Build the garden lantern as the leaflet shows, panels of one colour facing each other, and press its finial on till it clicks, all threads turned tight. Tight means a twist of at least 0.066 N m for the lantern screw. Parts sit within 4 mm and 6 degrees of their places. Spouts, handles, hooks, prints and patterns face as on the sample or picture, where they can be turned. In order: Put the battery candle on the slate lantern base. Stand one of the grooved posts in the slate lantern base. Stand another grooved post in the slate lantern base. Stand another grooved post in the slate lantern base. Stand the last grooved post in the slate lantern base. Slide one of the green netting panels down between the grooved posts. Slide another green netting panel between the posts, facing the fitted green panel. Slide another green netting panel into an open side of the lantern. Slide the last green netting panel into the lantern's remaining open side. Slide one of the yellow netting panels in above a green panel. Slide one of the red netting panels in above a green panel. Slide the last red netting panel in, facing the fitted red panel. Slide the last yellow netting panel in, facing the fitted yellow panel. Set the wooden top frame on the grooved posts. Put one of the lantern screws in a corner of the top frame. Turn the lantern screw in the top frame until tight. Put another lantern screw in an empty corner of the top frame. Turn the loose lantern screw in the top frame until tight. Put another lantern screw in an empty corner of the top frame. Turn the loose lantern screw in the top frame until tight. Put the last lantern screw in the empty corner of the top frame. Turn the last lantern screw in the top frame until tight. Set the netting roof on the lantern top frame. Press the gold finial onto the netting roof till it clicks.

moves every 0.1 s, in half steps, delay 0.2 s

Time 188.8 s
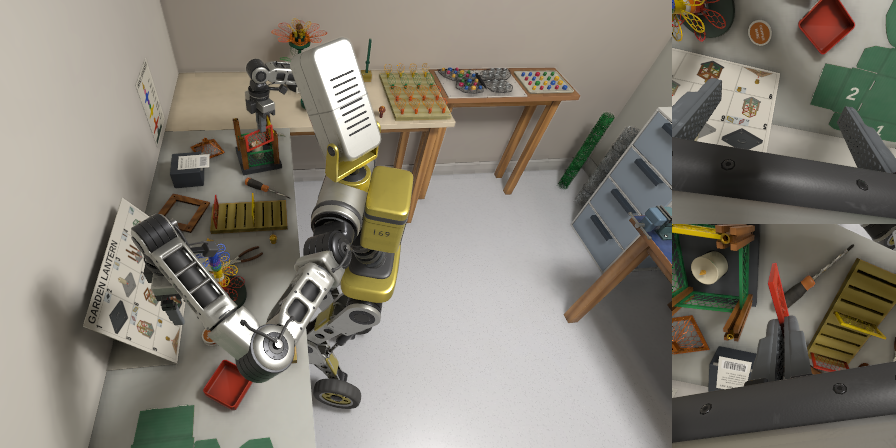C549 R443716552497600498559500419003e511681575 L425695366500600500514500401110e476672326

R488494556500536502500
R489512543500528502500
R492526528500518500500
R497520513500508500500
R499508504
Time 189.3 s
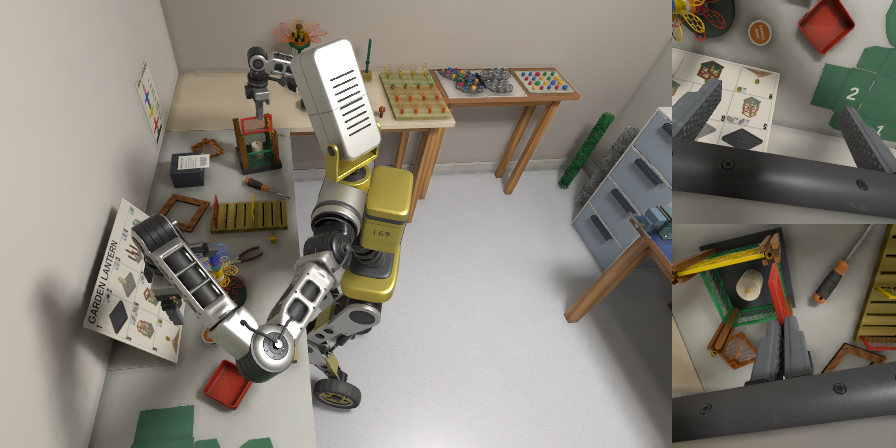C549 R440717565495600498534500406003e512681575 L425695366500600500514500401110e476672326

hold
hold
R500506498
R502512498498500498500
R504512499
R506510501
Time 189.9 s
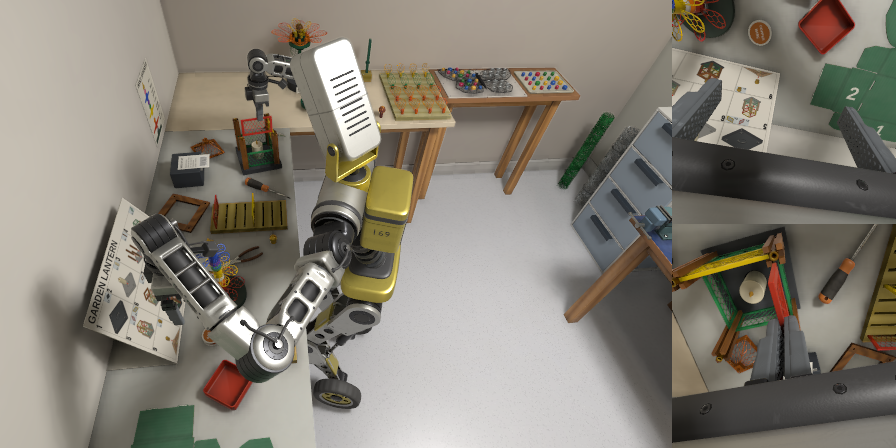C549 R440719565496600498533500406003e512682575 L425695366500600500514500401110e476672326

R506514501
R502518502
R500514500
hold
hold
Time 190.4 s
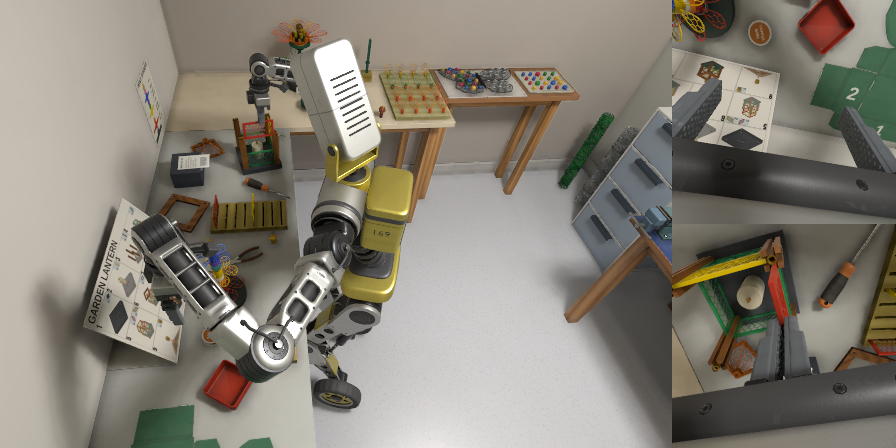C549 R441722565496600498533499406003e513683576 L425695366500600500514500401110e476672326

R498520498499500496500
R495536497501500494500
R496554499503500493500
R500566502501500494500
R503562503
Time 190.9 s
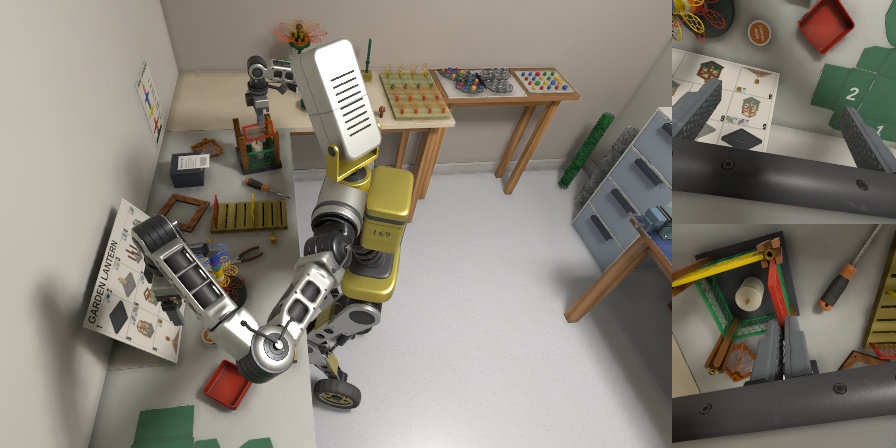C549 R440725565498600499533499406004e511684575 L425695365500600501514501401110e476672326

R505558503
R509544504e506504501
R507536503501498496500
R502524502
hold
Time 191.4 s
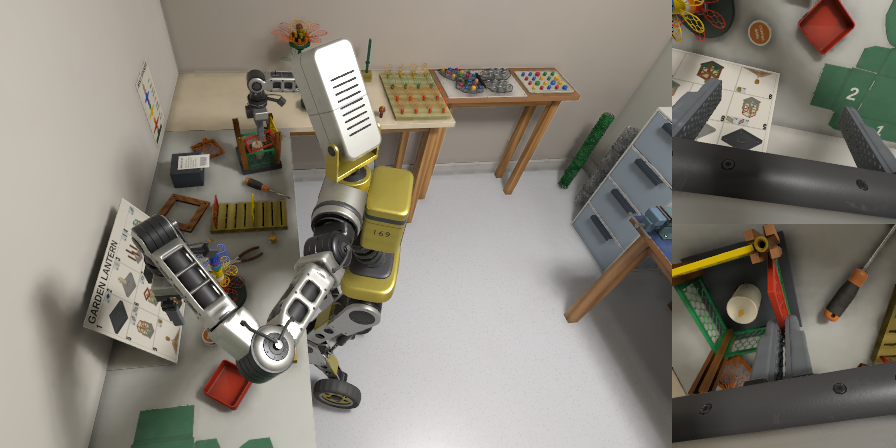C549 R440737565499600498533499406004e512686576 L425695366499600500513500401110e477672326

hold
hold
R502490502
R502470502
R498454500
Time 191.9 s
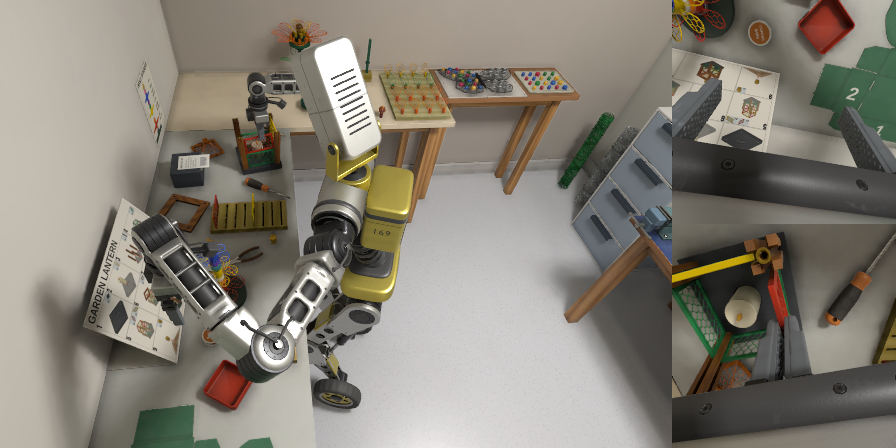C549 R440738565500600499534499406003e512686576 L425695366500600500514500401110e477672326

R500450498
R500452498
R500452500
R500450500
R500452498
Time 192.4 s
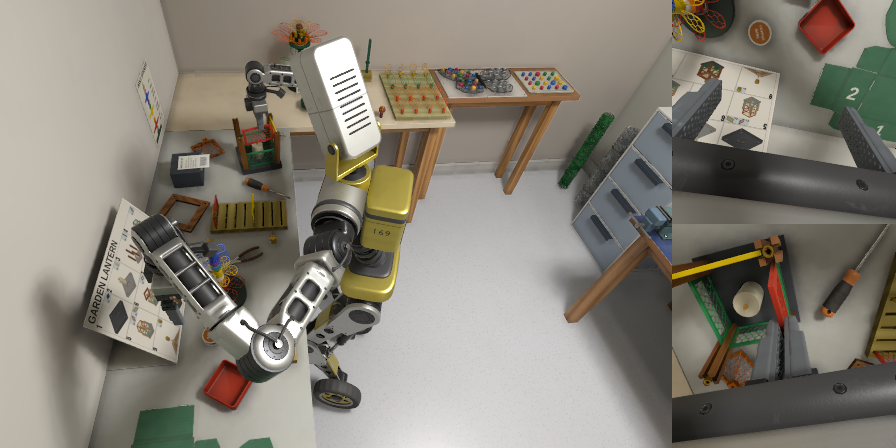C549 R440725565500600499534499406003e510683575 L425695366500600500514500401110e477672326

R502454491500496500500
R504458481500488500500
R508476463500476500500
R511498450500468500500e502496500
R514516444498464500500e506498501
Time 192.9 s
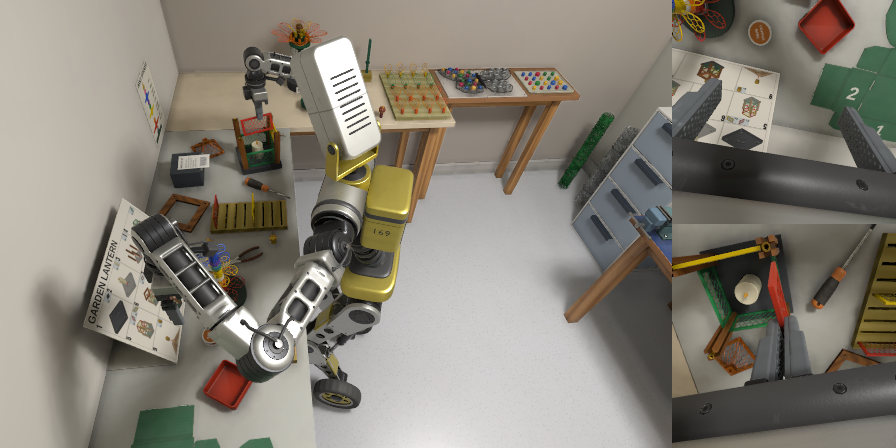C549 R441714559500600499545499411003e508681575 L425695366500600500514500401110e477672326

R513522442498462502500
R513526440498462500500
R513530440498464500500
R513534442498464500500
R513536442498462500500
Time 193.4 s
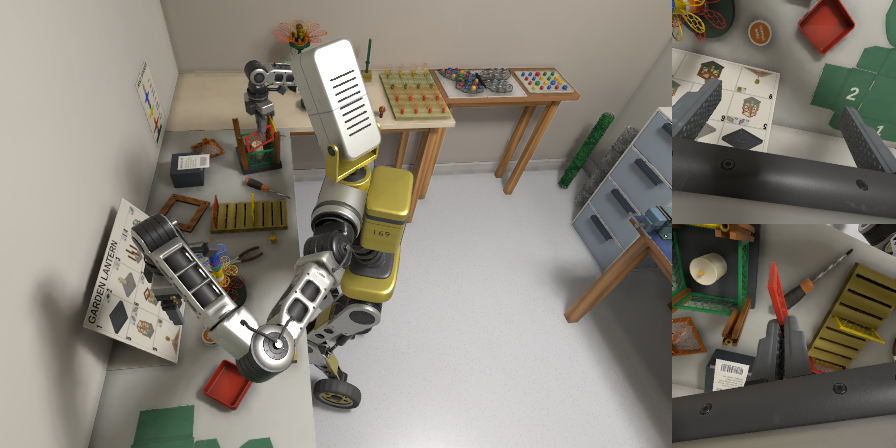C549 R445720545500600498571499429003e509681575 L425695366500600500514500401110e476672326

R513538442498462500500
R513538442498464500500
R515538441498464500500
R515538439498464500500
R513540440498464500500e473508492
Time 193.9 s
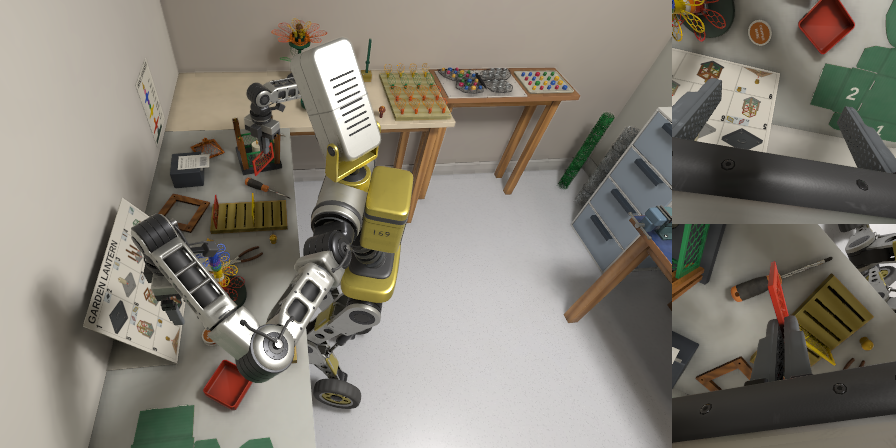C549 R449730529500600497591499458003e505684574 L425695366500600500514500401110e476672326

R513542442498462500500e471508490
R513544442498462500500e469510489
R513548442498464500500
R513552442500464500500
R514554445500466498500
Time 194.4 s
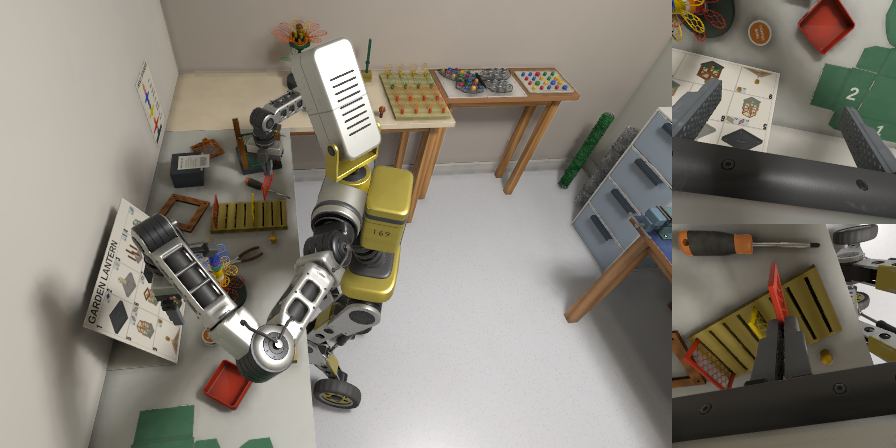C549 R452742513501600496600498492003e497687571 L425695366500600500514500401110e476672326

R509550459498474500500
R507544476498484500500
R504526489
R501508496500498500500
hold
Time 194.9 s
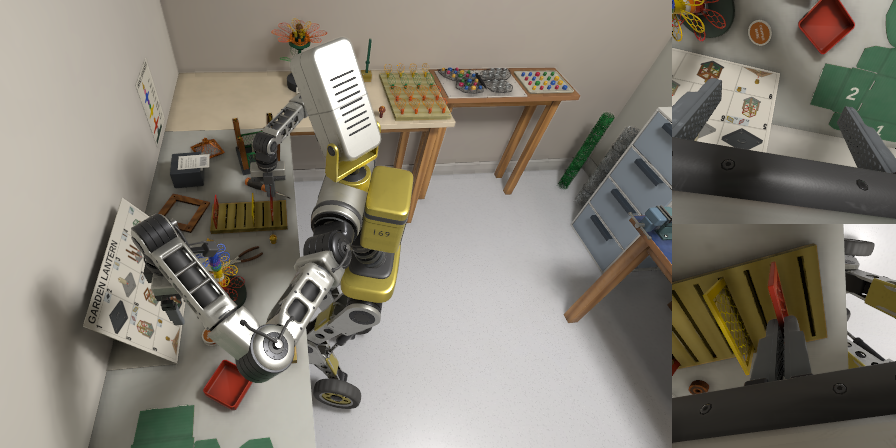C549 R455754503503600496599498512003e490693567 L425695366500600500514500401110e476672326

hold
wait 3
R498502500498500500500
R498504500496500501500
R500504500496500501500
R500504500496500501500
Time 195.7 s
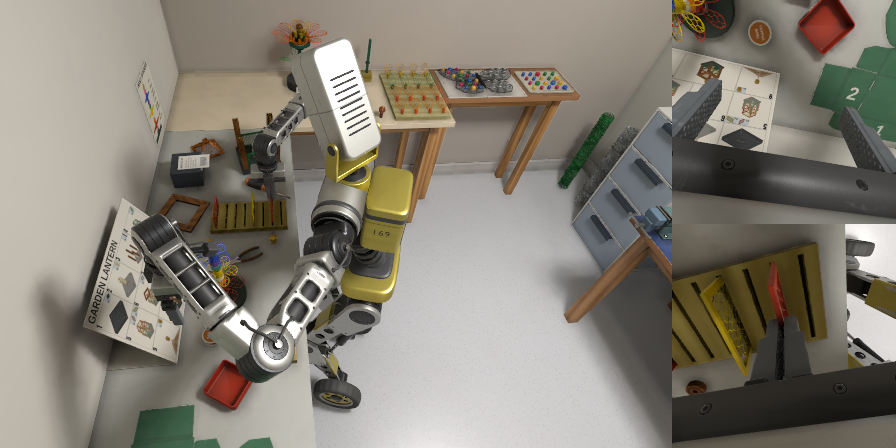C549 R455754503502600495599498513003e491693568 L425695366500600500514500401110e476672326

R500504498496500501500
R500504498
R500506500498500500500
R500508500
R500510500
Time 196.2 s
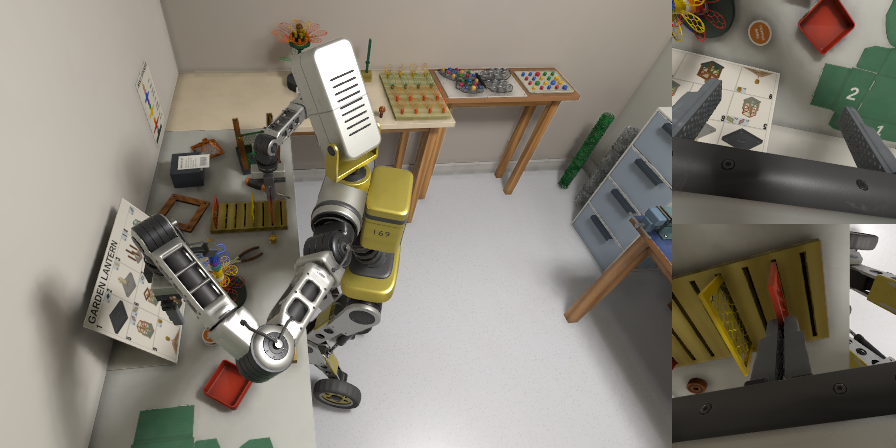C549 R454755503501600492599500513003e492694568 L425695366500600500514500401110e476672326

R500510500
R500510500
R500510500
R500510500
R500510500
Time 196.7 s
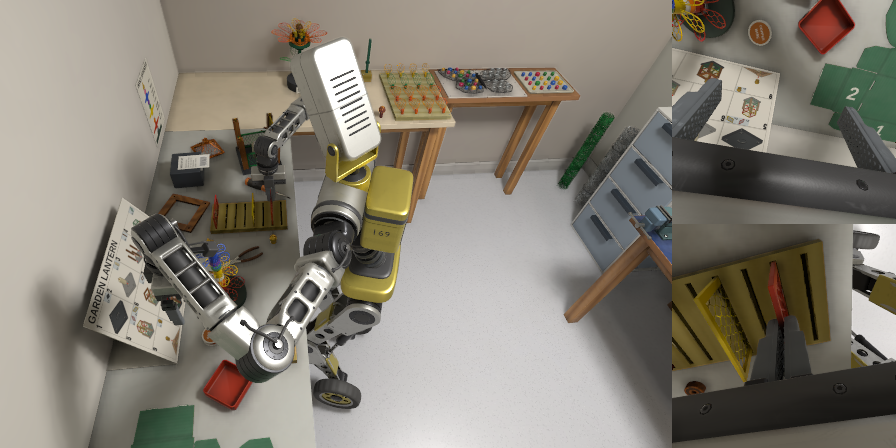C549 R455758503501600492599500513003e492695568 L425695366500600500514500401110e476672326

R500510500
R500508500
hold
hold
hold
